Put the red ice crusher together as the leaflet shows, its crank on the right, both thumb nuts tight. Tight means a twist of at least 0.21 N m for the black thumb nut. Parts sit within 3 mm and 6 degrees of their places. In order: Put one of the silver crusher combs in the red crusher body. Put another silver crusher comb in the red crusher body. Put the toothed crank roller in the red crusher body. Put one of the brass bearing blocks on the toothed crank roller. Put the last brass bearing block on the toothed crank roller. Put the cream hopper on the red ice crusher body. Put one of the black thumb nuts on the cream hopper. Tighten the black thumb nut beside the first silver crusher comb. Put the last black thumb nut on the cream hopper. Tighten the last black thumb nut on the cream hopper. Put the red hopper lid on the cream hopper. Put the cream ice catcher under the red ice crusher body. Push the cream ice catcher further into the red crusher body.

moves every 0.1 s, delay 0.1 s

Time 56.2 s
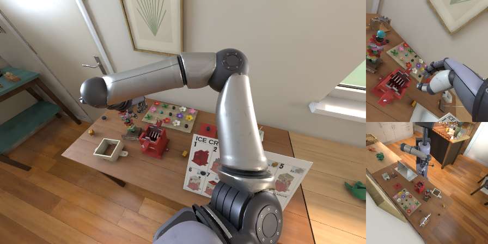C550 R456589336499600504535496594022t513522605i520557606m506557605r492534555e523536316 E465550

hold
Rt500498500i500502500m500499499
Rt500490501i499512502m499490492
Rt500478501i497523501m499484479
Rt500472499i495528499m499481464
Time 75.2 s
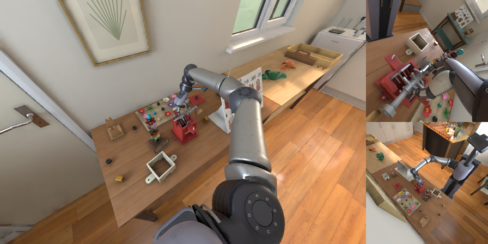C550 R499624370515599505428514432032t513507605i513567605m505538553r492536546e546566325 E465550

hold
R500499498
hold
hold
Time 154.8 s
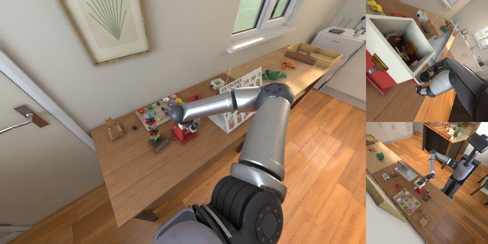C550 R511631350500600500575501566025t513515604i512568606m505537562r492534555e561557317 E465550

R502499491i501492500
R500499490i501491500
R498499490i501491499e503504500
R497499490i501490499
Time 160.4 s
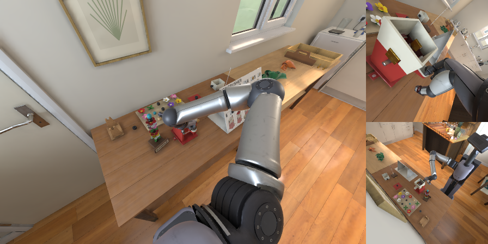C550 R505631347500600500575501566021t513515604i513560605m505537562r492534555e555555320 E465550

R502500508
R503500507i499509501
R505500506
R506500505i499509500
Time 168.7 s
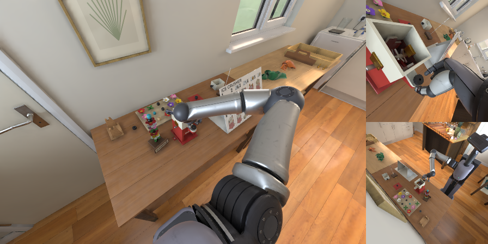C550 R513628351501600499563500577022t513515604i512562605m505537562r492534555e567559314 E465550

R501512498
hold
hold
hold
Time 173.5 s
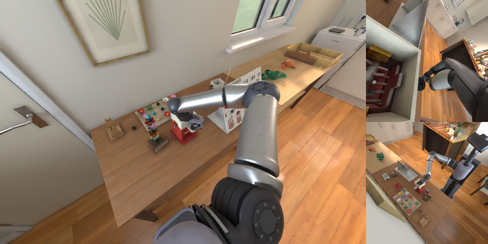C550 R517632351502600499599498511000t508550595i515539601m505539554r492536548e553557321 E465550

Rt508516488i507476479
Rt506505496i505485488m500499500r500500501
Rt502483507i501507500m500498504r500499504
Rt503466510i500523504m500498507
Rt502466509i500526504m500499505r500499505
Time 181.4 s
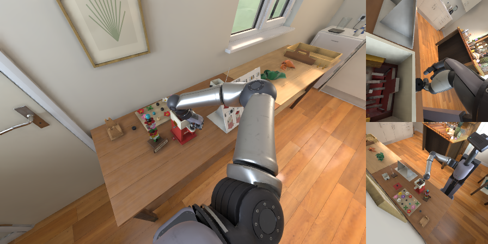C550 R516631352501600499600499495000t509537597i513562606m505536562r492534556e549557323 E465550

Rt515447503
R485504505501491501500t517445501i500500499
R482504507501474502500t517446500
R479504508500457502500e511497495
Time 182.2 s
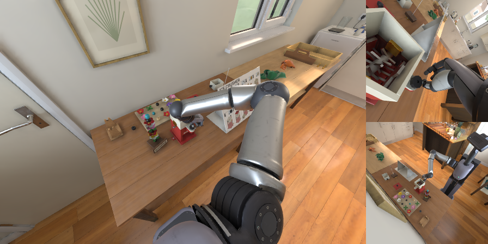C550 R514630353500600499575500566009t505527604i513562605m505536562r492534556e558557318 E465550

R484504500501467501500t521455498
Rt511485498
Rt494517502
Rt490524502
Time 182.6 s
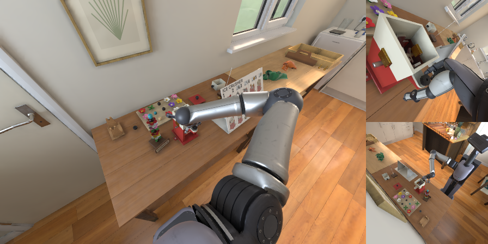C550 R513632352500600500560500580040t522496604i513562605m505536562r492534556e567559314 E465550

R501499499500499500500t493520501
Rt494511499
hold
hold
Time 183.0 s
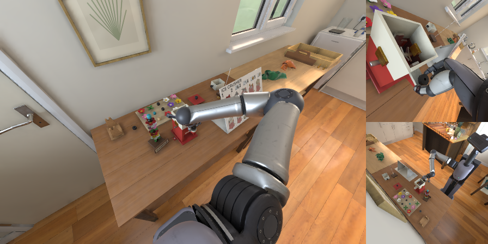C550 R513632352500600500559500581021t513516604i513562605m505536562r492534556e567559314 E465550

Rt499503500i499495500
hold
Rt500503500
Rt500504500i501500500
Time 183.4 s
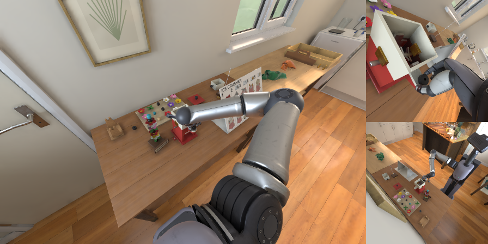C550 R513632352500600500559500581016t513519604i512559606m505536562r492534556e567559314 E465550

Rt500504500i501500500
Rt500504500
Rt500504500
Rt500504500
Rt500507498i500491498r500500499
Rt501517494i502480494m500500498r500500497
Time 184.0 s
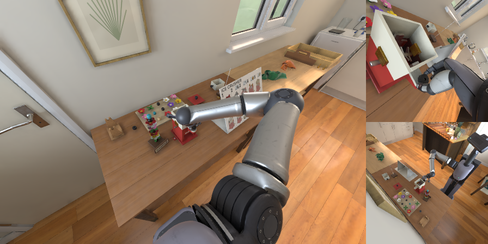C550 R513632352500600500559500581011t513523604i513559605m505536562r492534555e567559315 E465550

Rt502520493i503478493m500500497
Rt502520493i503478493
R500499499t502521493m500500497r500500498
R501499499t502522492i503478492m500500497r500500498
R501499499500504500500t502524490i503476490r500500498
R501499499500511500500t503527489i504474489m500500497r500500498
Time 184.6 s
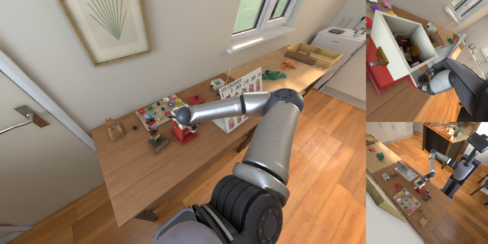C550 R513632352500600500559500581010t513524604i514557605m505537557r492534552e567559314 E465550

R500500499500517500500t503530487i505472487r500500498
R501499498500520500500t504534484i506469485m500500498r500500498
R501499497500522500500t506537480i507466482m500500498r500500498
R502499497500522499500t509540477i508463478r500501498
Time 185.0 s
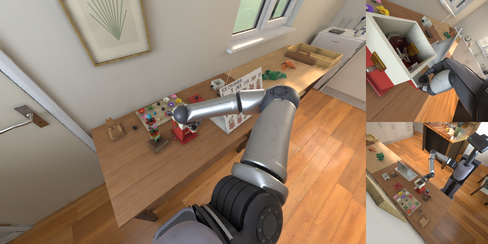C550 R513632352499600500572500569009t510524604i514556605m506537555r492534549e562557316 E465550

R501499497500522499500t509541476i506463477m500501498
R502499497500522499500t511540476
R502499496500523500500r500501499
R502499496500523500500
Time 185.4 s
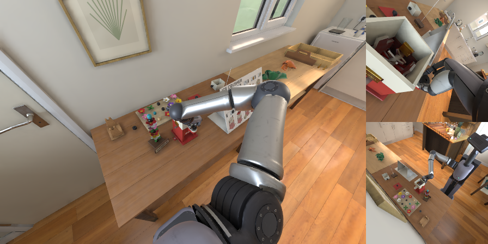C550 R513632352500600500588500547008t506525603i516555605m506538553r492535547e557555319 E465550

R502499496500523500500t515540476i505463478e490502505
R502499495499522500500
R502499495499522500500
R502499494499523500500t519539476
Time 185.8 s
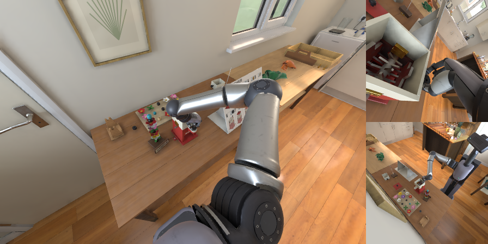C550 R513632352500600501597500525007t503526603i516554604m506538553r492536547e553556320 E465550

R502499494499521499500
R502499494499516499500t521540475
R502499494499512500500
R501499493500509500500
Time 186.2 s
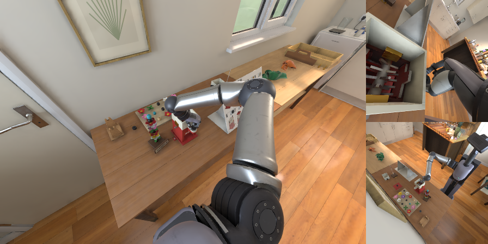C550 R513632352500600500600500508007t504526603i516554604m506538553r492536547e550556321 E465550

R501499494500509500500
R501499494500508500500t520540474i505464478
R500499494499507500500
R500499495499505500500
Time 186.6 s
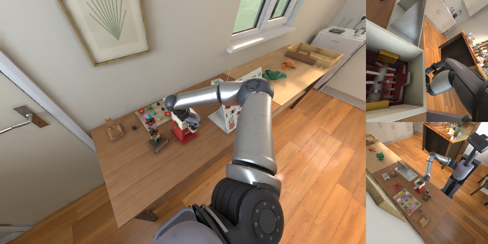C550 R513632352500600501600500499008t509525604i516555605m506538553r492536547e549556321 E465550

R500499495
Rt501535478i506463477
Rt493505500i506469480
Rt492497508i506473482
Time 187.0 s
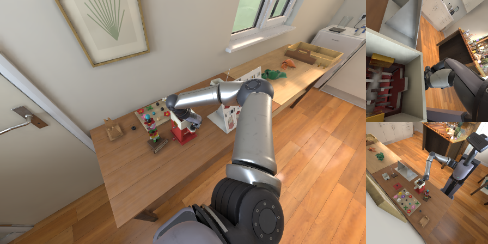C550 R513633352500600500600500496000t524560584i515543601m506537553r492536547e547556321 E465550

hold
Rt493498504i506471480
Rt493499502i507470479
R497498497500500500500
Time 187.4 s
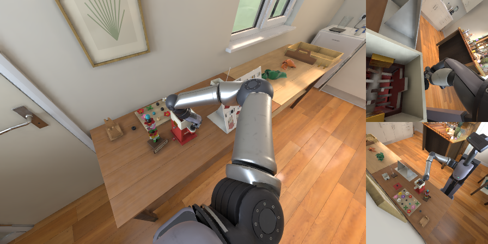C550 R514632352501600500600499495000t524560588i514545603m506537553r492536547e547556321 E465550

hold
Rt493498502i506472478
Rt494499502
Ri505474479
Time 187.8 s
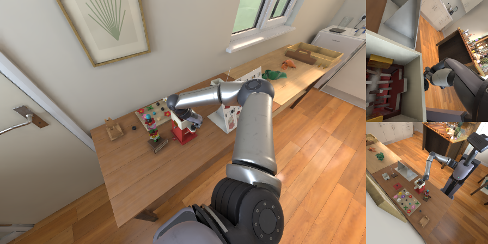C550 R515632353501600500600499495000t524559588i515542601m505538553r492536547e549556321 E465550

R498499498500500500500t494495505i503479484m500501499r499501499
Rt494489508i501486490m500501498r499501498
Rt493483511i500494495
Rt492478514i496502499m500501498r500501498
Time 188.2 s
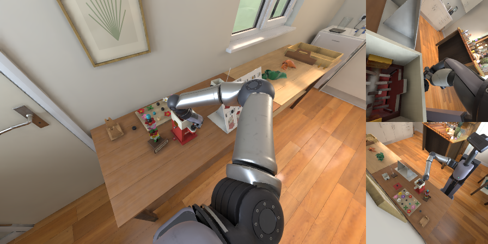C550 R516633353502600500600498495000t526557589i516541600m505539551r491537545e550557321 E465550

Rt491472516i494509502m500501498
Rt493476511i495510503m500500501r500500501
Rm500498504r500499503
Rt494483506m500498505r500499504
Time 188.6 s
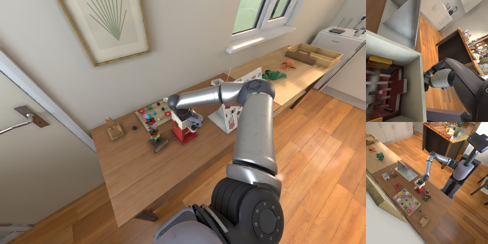C550 R517632353502600500600498495000t523544600i513550603m506539550r491537545e550556322 E465550

R498499499500500500500t493486504i497500500m500499505r500499504
Ri498499500r500499503
Rt493488503m500500502
hold
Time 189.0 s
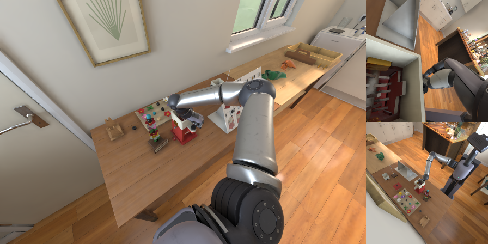C550 R517632353502600500600498494000t520540601i513552604m506537556r491535550e550556321 E465550

Rt494490503m500500501
Rt494490503
Rt493486503i497503500m500500502r500499502
Rt493480504i497509501m500499503r500499504
Rt493476504i497511500m500499504r500499504
Rt492474504i498509500r500500504
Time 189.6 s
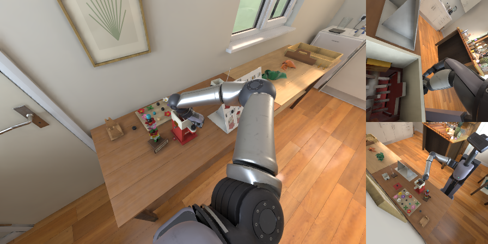C550 R517632353502600500600498494000t520537601i512561605m506536560r491534554e550556321 E465550

Rt491471504
Rt489468503i499501500m500501502
Rt488465502i500499500
Rt486462501
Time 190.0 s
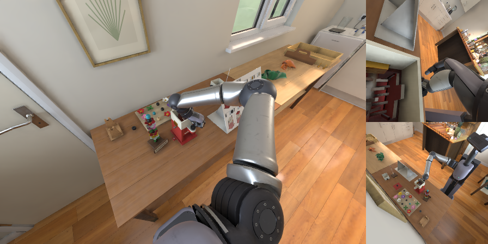C550 R517632354502600500600498493004t519533600i512564605m506537562r491534556e550556321 E465550

Rt485460501
R490502496500493500500t484459500
R488503494499476500500t482463499i501499501
R486503493499459501500t480467498
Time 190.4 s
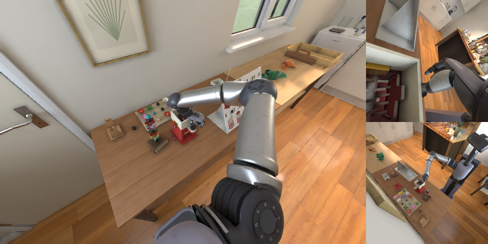C550 R517631354502600501600498500013t520524602i512563605m506537562r491534556e550556320 E465550

R486503492498446500500t479468498e522500491
R492500494500442499500t483487496
R500499498500442500500t504514502
R502500500500448500500t511520504
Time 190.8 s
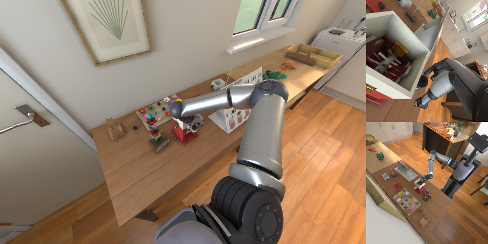C550 R516632353501600500577499564037t502500603i513562606m506537562r491534556e560556318 E465550

R499500499500464500500t512520503
Rt507512501
hold
hold
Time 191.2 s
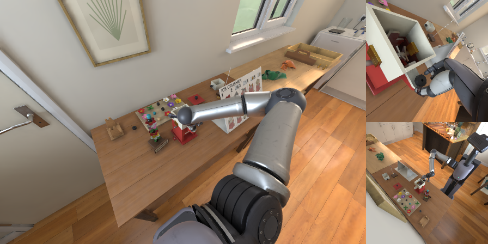C550 R515632353501600500559499580022t511515605i513562606m506537562r491534556e567558314 E465550

hold
Rt502502500
hold
R500499500
R500500500
Rt502503499
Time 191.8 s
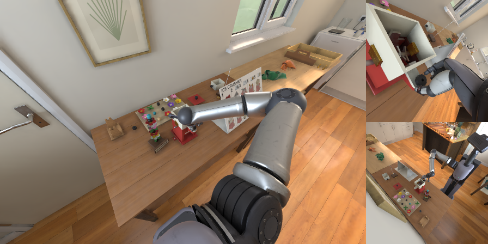C550 R515632353501600500560499580022t512515605i513562606m506537562r491534556e567559314 E465550

R500500500
Rt502504499
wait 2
Rt500501500i500494500
hold
Rt500500501i500494500
Rt500501500i500493500
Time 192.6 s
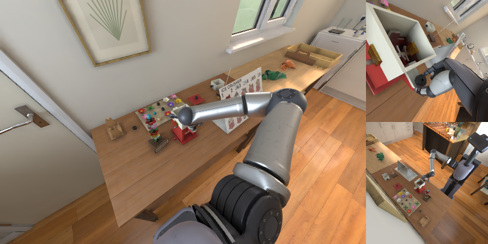C550 R515632353501600500560499580020t512514604i513558606m506537562r491534556e568559314 E465550

Rt500501500i500494500
Ri501493500
Ri501493500
Ri501493500
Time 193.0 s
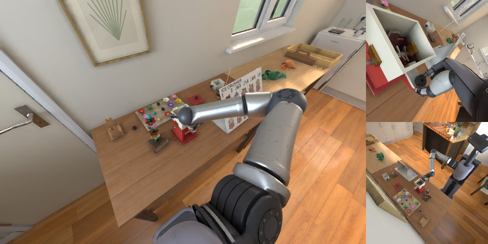C550 R515632353501600500560499580017t512514605i513551606m506537562r491534556e568559314 E465550

Rt501505500i501496499
Rt502521496i503482492m500500499r500500498
Rt504535488i506470482m500500497
Rt505542481i508464474r500500497
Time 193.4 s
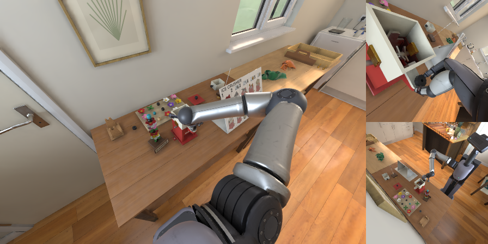C550 R515632353501600500560499580014t512515605i513548606m506537562r491534555e567559314 E465550

R497499499t506544479i509463471m500500497
R492497498500500501500i509463471m500500497r500500498
R489496497500502501500r500500498
R489496497500507501500t507541480i510461470m500500497r500500498
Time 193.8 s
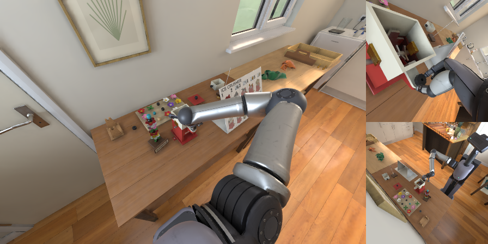C550 R515632352501600500560499580011t511519604i513550606m506537558r491534552e566558314 E465550

R491496498500514501500t507538481i510458469r500500498
R492496499500518501500t508536482i511456467m500500498r500500498
R493496500501521501500t509534483m500500498r500501498e484496508
R494496500501521501500
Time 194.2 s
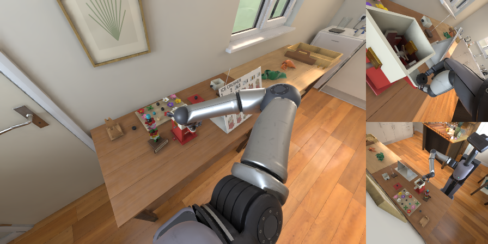C550 R513632351501600500571500570009t507523603i513553606m506537555r491534550e560556316 E465550

R494496499500521501500t512533484m500500498r500501498
R494496499500521501500
R494496499500522501500t515533483m500501499r500501498
R494496499500522501500i510456468
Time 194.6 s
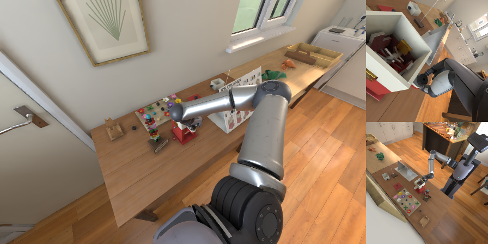C550 R513632351500600500586500551008t503524602i514553606m506537553r491535548e556555318 E465550

R494496499500522501500t518533484
R494496499500522501500i510457470
R493496499500520501500
R493496499500517501500t521533483
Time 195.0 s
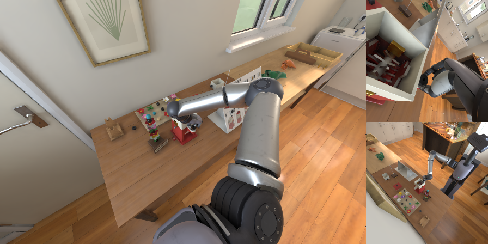C550 R513632352500600501596500526007t501525602i514552606m506538553r491536547e551555320 E465550

R493496499500512501500
R494496498499510501500e497503502
R494496498499509501500t525532483
R493496499499509501500
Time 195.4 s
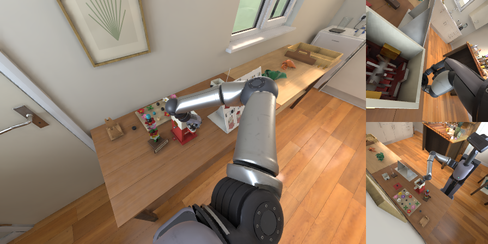C550 R513632351501600500599499515004t505528602i513552606m506538553r491536547e550555321 E465550

R493496504501508501500t512530483i510458470
R494496510501507501500t508531482i510456470
R494497513501507501500t507526484
R492497511501507501500t506515491i510458470
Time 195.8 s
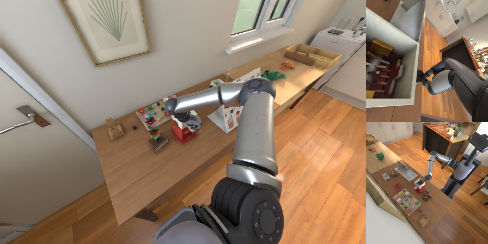C550 R513632351501600499600499506000t509546595i513547606m506538553r491536547e549556323 E465550

R492498509502507501500t507514492i511455467
R492498509502507501500t507515491i511455466
R492498509502506501500
Rt508515490i512454464
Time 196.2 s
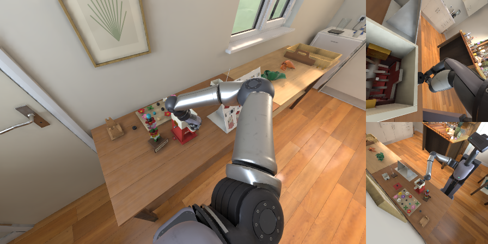C550 R513632351501600499600499498000t509547595i513548606m506538553r491536547e548556324 E465550

hold
hold
R497501502500500500500
hold
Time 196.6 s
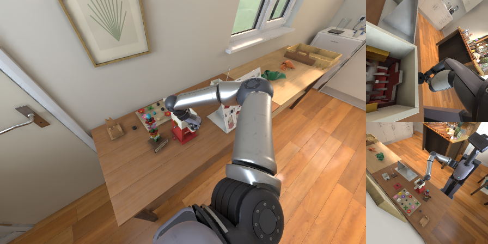C550 R513632351501600499600499495000t509547595i513548606m506539553r491536547e548556323 E465550

Ri512454464
Ri511456465
hold
hold
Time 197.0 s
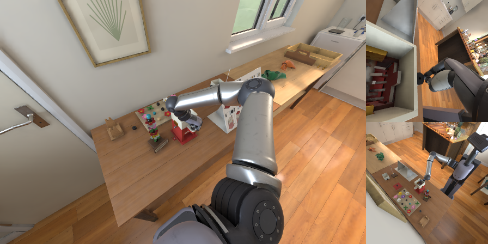C550 R514632350501600498600499495000t508547595i514543605m506539553r491536547e549556323 E465550

Rt509516489
R497500501500500500500t509515489i511459467
Rt508515488
Ri511460468
Rt508514488i511463469
Rt507513490
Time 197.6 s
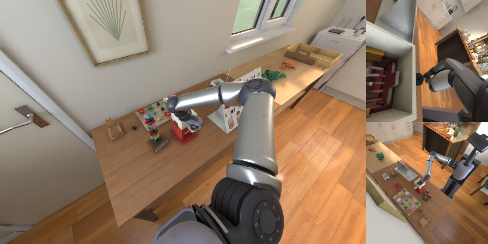C550 R515632349502600498600498494000t508548594i515538603m506539553r491536547e549556322 E465550

Rt507511491i511467470
Rt506511492
Rt506510493i512469470
Rt504502500i509479482m500498502r500499502
